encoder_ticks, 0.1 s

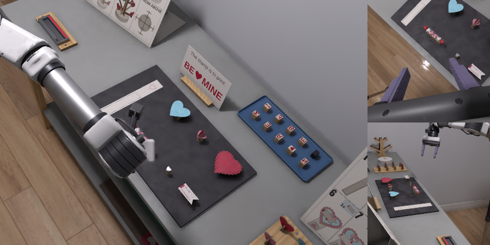R joints -20 113 94 109 92 103 -137, 701 -180 226, 36 42 -84, 78 -63 2, 72. Torso joints 630. Base. Camera 420 -573 1040, 43 37 -82, 74 -66 9
1822,3337,3122,3287,3099,3217,489,72,630,0,0,2048

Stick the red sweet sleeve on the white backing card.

1849,3316,3182,3218,3114,3236,441,66,630,0,0,2048
